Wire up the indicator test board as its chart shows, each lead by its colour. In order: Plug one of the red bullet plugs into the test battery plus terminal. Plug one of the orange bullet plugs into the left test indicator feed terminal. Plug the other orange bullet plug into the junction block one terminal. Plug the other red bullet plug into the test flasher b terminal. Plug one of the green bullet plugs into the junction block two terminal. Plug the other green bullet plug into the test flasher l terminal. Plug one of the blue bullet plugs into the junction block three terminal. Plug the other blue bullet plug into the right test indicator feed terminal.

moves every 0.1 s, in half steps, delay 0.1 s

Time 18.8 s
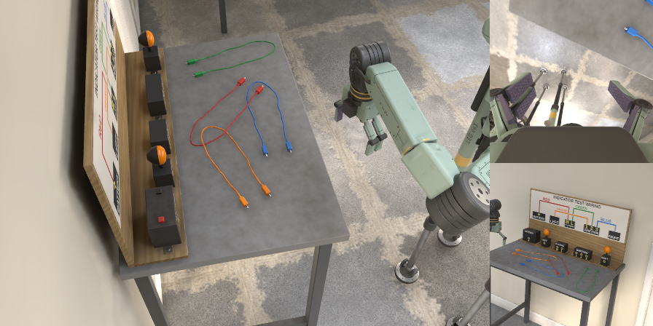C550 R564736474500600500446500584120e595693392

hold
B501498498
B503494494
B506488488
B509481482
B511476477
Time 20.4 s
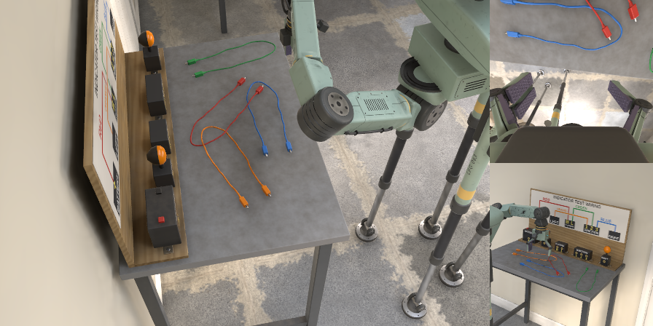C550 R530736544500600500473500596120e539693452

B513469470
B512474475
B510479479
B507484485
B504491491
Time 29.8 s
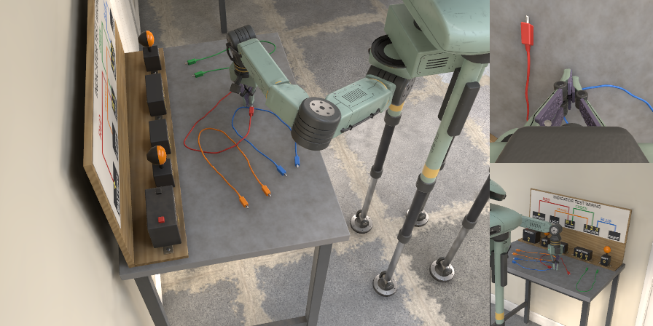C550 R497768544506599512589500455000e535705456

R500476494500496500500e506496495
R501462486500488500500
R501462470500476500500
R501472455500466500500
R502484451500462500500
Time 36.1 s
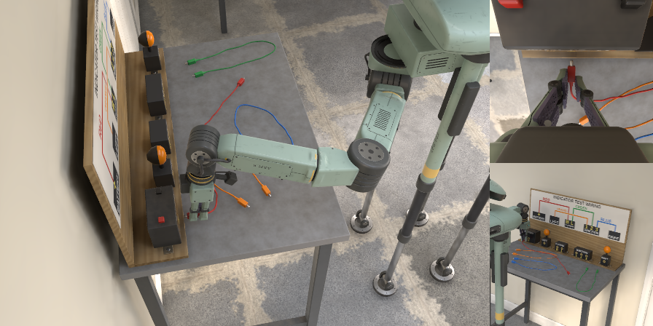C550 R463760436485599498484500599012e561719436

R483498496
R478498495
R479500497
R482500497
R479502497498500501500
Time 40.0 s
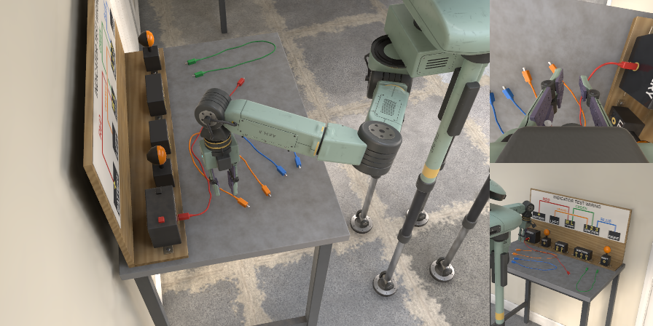C550 R482752449505599487407499463028e566706437

R523530515502448499500
R513526510500468500500
R508516503500486500500
R503508500
hold
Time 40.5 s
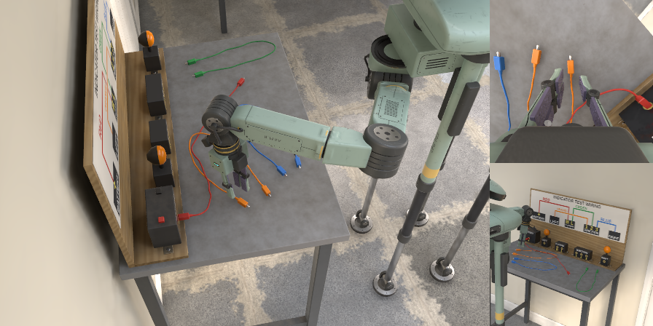C550 R487759453510599490431500428028e569707436

hold
hold
R500504500500498500500
R502508499
R505520496500496500500
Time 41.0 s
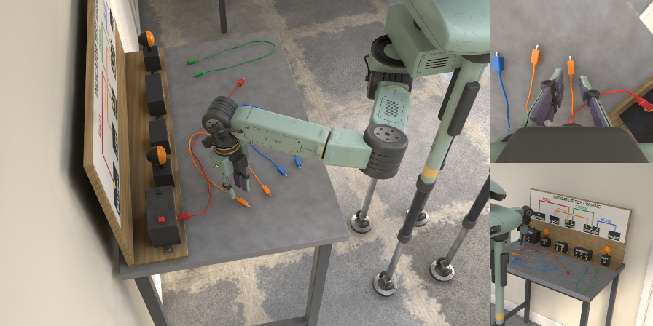C550 R487759453510599491431500427028e569707436

R506530495500494500500
R505536496
R502532499
R500520500
R500508500500498500472
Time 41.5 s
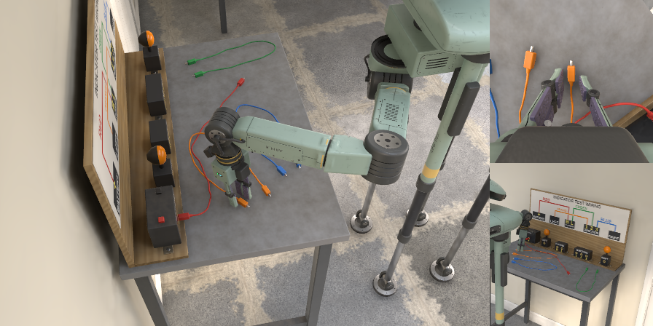C550 R488767452510599491434500425028e570710435

R500502500
R500502500
hold
hold
hold
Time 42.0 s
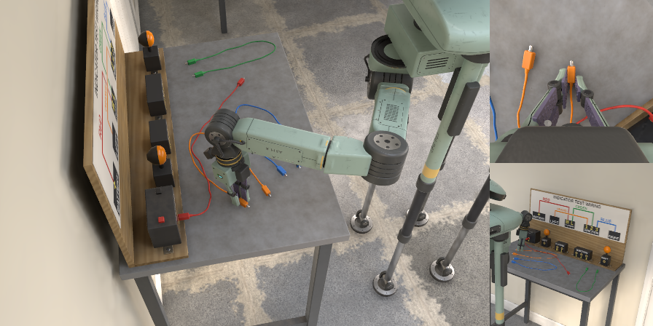C550 R488768452510599491434500425013e570711435

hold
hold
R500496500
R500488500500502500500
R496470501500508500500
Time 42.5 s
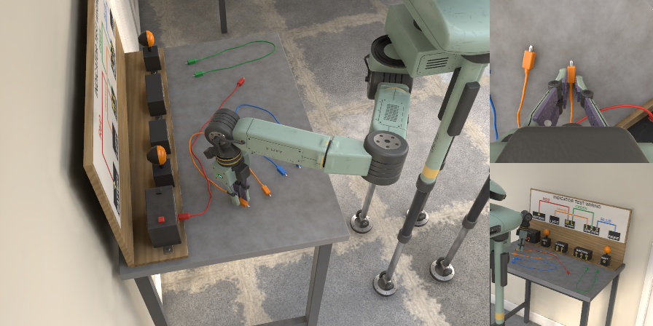C550 R488767452510599491434500425012e570711435

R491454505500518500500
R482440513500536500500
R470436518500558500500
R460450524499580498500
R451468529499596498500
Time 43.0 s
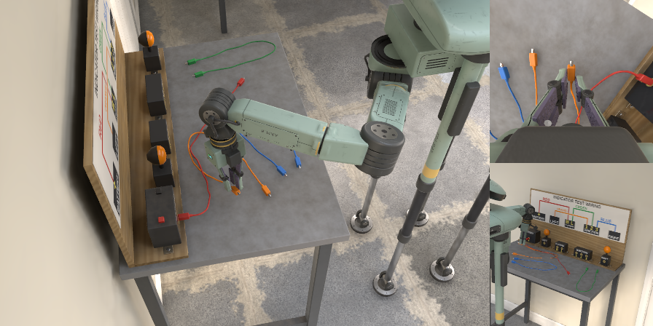C550 R483754455506599488412500452013e567706437

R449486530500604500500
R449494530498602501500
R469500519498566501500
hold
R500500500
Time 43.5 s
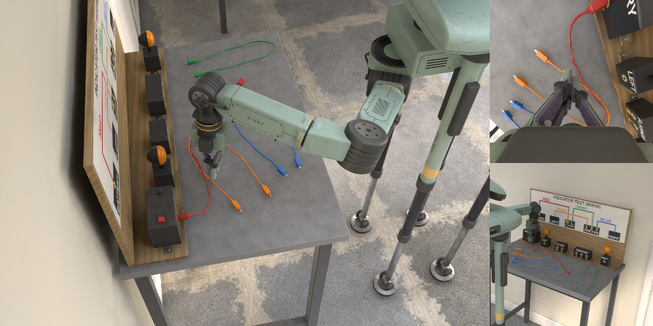C550 R472751462497599486404500527000e558707440

R500500500500500500528
R502500499500496500500
R505500493500490500500
R513502481500470500500
R522506468501448502500
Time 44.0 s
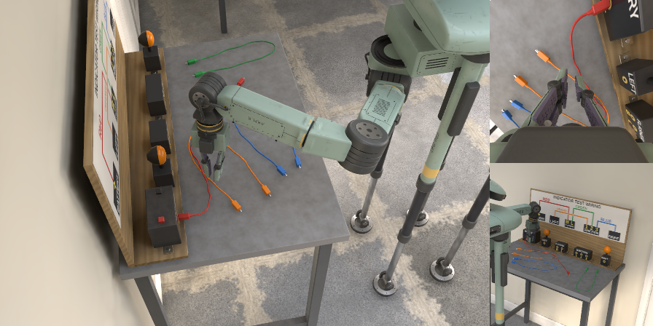C550 R473751461497599486402500521018e559707440

R529514460503432500500
R532524454502424499500
R526532459500434500500
R518534474500456500500
R510524487500476500500
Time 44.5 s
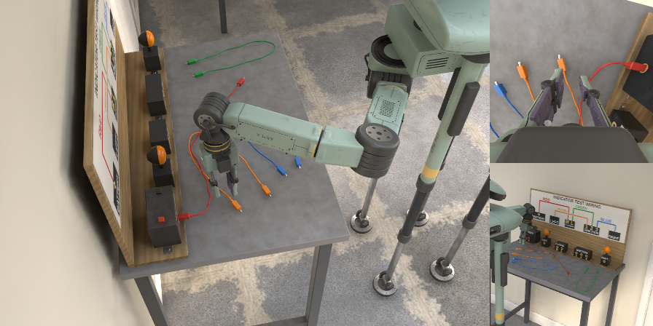C550 R480757450505599488408500462028e564707437

R503512495
hold
hold
hold
R501496502
R503490503
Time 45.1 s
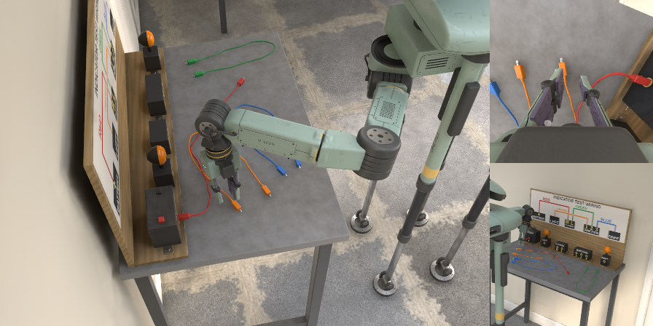C550 R481759449506599488410500456028e565709437

R514478507500498500500
R527470513500496500500
R551472525500494500500
R571480537500494500500
R582502543502492499500
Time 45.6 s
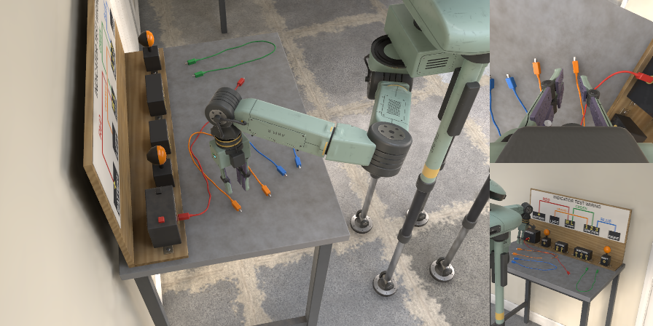C550 R489753453506599488412500453028e570705436

R580524542502492499500
R557532530502494499500
R534528518502496499500
R515518508
R505508503
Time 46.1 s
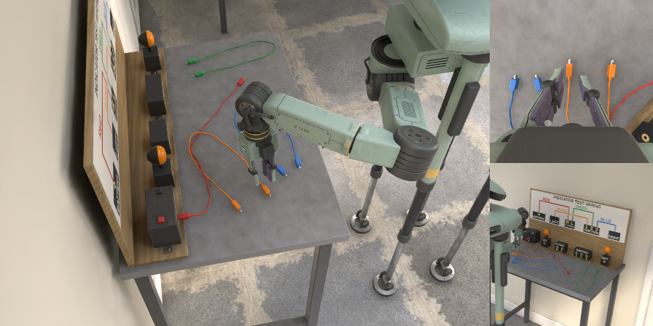C550 R505758461506599488414499448028e584706433

R501504502
hold
hold
hold
R500502500
R500508500500502500500
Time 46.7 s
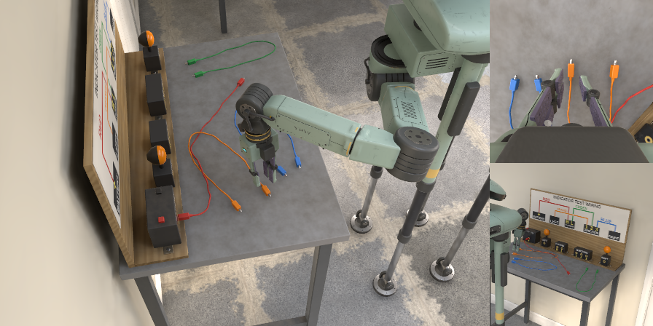C550 R505759462507599489414500448028e584706433

R501520502500504500500
R501532502500506500500
R501536502500506500500
R503534500
R500520500
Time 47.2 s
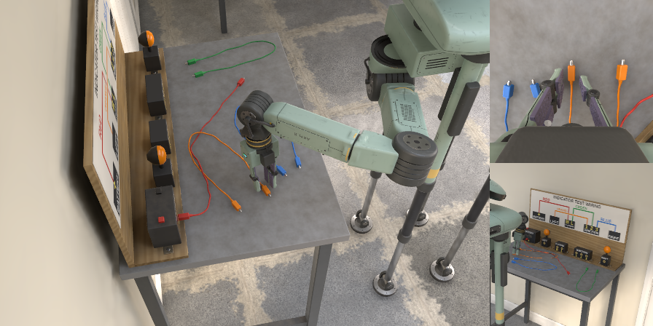C550 R505766462507599489412500452028e584709432

R500506500500500500472
hold
R500502500
hold
R500502500
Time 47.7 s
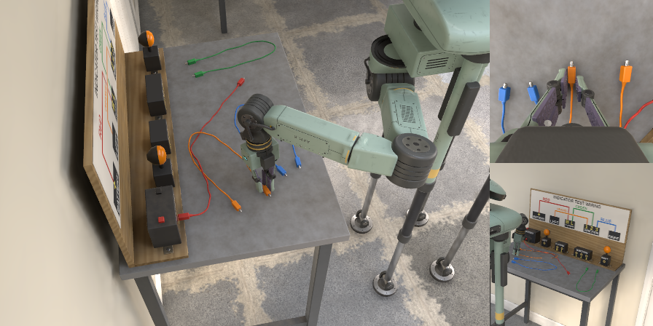C550 R505768462507599489412500452013e584711432

hold
hold
hold
hold
R500496500
